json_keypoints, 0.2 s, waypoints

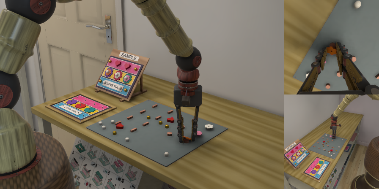R 625 195 21, 0 0 -100, -89 45 0, 26. Base. Camera 83 -966 716, 29 87 -39, 95 -32 -3
{"arm": {"points": [624.9, 194.6, 140.5, 645.8, 184.5, 20.5, 604.4, 205.5, 20.5]}, "base": [0.0, 0.0, 0.000]}

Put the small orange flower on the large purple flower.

{"arm": {"points": [624.9, 195.9, 140.3, 645.9, 185.9, 20.4, 604.8, 206.8, 20.3]}, "base": [0.0, -0.1, 0.000]}
